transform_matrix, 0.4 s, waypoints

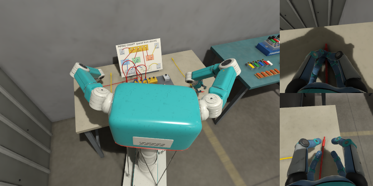R 468 -410 83, 20 -66 -73, -83 29 -49, 40, tips 0 -26 123, 26 0 123, 0 27 123, -26 0 123. L 431 585 16, -18 68 -71, 56 66 49, 1, tips 0 2 120, 6 0 122, 0 -12 120, -12 0 120. Base. Camera -406 44 1075, 61 4 -79, 8 -100 1
right matrix: -0.527 -0.825 0.202 0.468 -0.699 0.285 -0.656 -0.410 0.484 -0.487 -0.727 0.083; gripper: 0.040; thumb: 0.000 -0.026 0.123; index: 0.026 0.000 0.123; middle: 0.000 0.027 0.123; ring: -0.026 0.000 0.123
left matrix: -0.808 0.560 -0.184 0.431 0.306 0.664 0.682 0.585 0.504 0.495 -0.708 0.016; gripper: 0.001; thumb: 0.000 0.002 0.120; index: 0.006 0.000 0.122; middle: 0.000 -0.012 0.120; ring: -0.012 0.000 0.120
base: 0.000 0.000 0.000

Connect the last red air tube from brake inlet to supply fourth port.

right matrix: -0.546 -0.818 0.182 0.472 -0.683 0.309 -0.662 -0.416 0.485 -0.486 -0.727 0.072; gripper: 0.031; thumb: 0.000 -0.020 0.121; index: 0.018 0.000 0.120; middle: 0.000 0.018 0.120; ring: -0.017 0.000 0.120
left matrix: -0.808 0.560 -0.183 0.430 0.308 0.666 0.679 0.585 0.502 0.492 -0.711 0.015; gripper: 0.000; thumb: 0.000 -0.020 0.102; index: -0.029 0.000 0.088; middle: 0.000 0.019 0.094; ring: 0.019 0.000 0.094
